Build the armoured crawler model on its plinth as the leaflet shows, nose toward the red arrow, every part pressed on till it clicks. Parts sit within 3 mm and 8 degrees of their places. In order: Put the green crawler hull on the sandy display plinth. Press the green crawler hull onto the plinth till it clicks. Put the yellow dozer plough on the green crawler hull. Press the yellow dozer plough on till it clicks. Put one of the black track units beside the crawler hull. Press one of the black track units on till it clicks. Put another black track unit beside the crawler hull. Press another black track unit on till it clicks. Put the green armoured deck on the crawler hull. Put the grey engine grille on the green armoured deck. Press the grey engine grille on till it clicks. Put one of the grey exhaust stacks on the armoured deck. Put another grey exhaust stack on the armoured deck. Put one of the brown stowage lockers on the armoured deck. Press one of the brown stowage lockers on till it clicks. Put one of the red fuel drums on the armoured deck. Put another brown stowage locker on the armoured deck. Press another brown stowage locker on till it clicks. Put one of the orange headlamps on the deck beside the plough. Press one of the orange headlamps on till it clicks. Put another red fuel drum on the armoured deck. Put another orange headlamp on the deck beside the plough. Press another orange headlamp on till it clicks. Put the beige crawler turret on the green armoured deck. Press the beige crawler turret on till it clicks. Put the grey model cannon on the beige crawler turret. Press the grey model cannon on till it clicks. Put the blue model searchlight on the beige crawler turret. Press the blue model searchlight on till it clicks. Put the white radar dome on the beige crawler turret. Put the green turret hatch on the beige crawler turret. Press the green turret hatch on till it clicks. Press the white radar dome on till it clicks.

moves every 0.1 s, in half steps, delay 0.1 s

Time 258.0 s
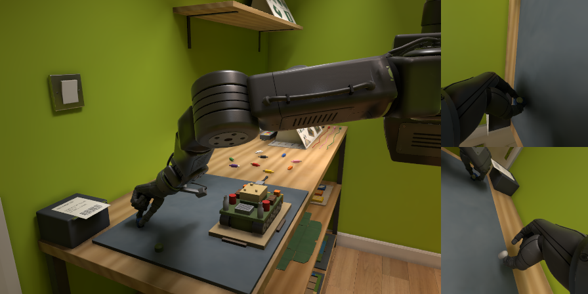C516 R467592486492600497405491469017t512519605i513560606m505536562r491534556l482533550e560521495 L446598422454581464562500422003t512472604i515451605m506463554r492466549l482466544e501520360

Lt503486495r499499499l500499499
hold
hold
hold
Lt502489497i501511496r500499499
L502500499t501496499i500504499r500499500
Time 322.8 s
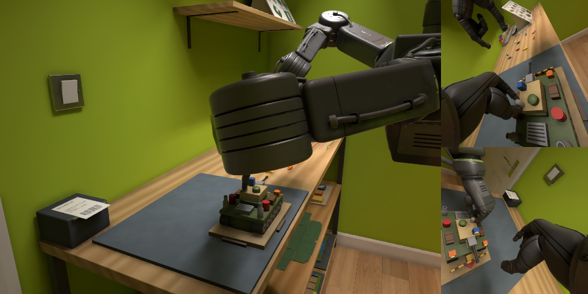C516 R524552456500600500401500489029t512510604i513568606m505537563r492533555l482533550e590479515 L512576426499600509505509401002t511472604i513452606m505462553r492465547l482465543e509519326

Lt502489497i502512496
L500504500t500501500i500501500
R502500499 Li500499500
Lt500501500i500499500
Lt500502500i500498500
Lt500503500i499498500
Lt501508500i499490499m500501503r500501503l500500502
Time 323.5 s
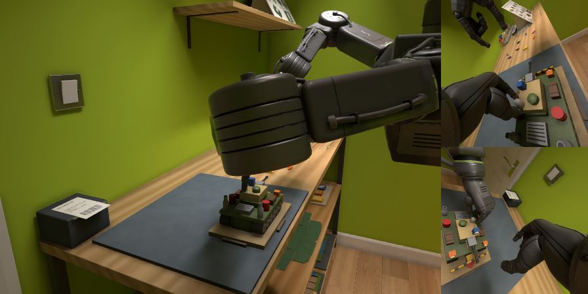C516 R524552456500600500401500489029t512510604i513568606m505537563r492533555l482533550e590479515 L512577426500600509505509400006t510475605i513449606m505462553r492465547l482465543e509519326

L504496499t502512500i500486499m500502504l500501503
L501486497500498500500t502513500i500485500m500501506r500502504l501502503
L498470492500496500500i500490500m500500505r500500505l500501504
L483442474496488499500m500499505r500500504e511466474
L468418451494476500500t500501500l500500503e523454453
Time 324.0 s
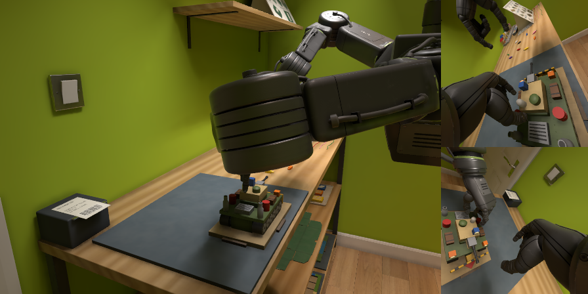C516 R524552456500600500401500489029t512510604i513568606m505537563r492533555l482533550e590479515 L511574425500600509506509401028t512489605i513432606m505464560r492466553l482467547e509518325

L449400426489464499500m500500502r500500502
L439396412489456497500
L443410419489460497500
L457434438491468497500
L476460464
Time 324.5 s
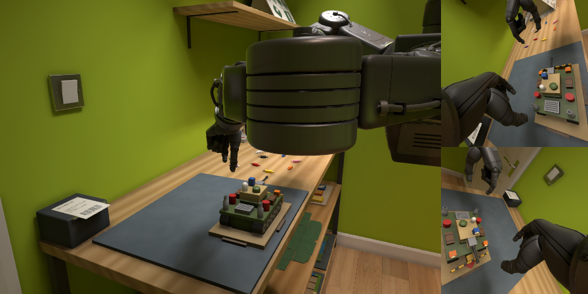C516 R524552456500600500401500489029t512510604i513568606m505537563r492533555l482533550e590479515 L501556410499600502530502405029t512489605i513432605m505463562r492466555l482467550e516510314

hold
hold
hold
hold
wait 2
R506498500
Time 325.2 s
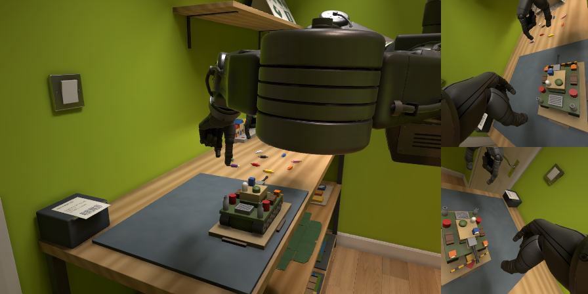C516 R524552456500600500401500489029t512510604i513568606m505537563r492533555l482533550e590479515 L499553407500600500536500407029t512489605i513432605m505463562r492466555l482467550e518509311

hold
hold
hold
hold
hold
hold
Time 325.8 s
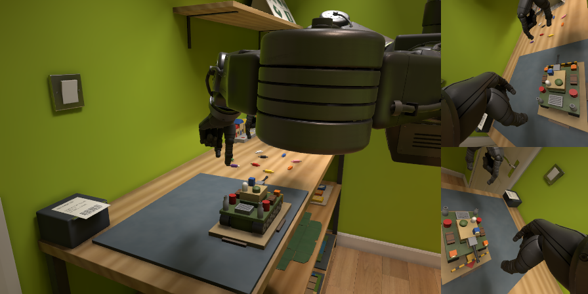C516 R525552456500600500401500489029t512510604i513568606m505537563r492533555l482533550e590479515 L499553407500600500536500407029t512489605i513432605m505463562r492466555l482467550e518509311

hold
hold
hold
hold
hold
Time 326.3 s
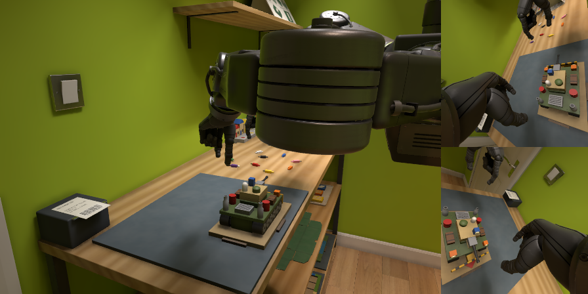C516 R525552456500600500401500489029t512510604i513568606m505537563r492533555l482533550e590479515 L499553407500600500536500407029t512489605i513432605m505463562r492466555l482467550e518509311

done
